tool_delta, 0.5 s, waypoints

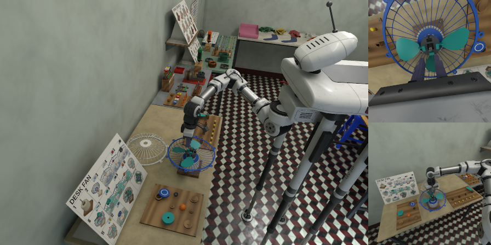R 70 866 949, -1 100 1, -22 1 -98, 24. Base. Camera 1044, 3 61 79, 100 -5 0

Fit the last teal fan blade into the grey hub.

R509391473500500500500
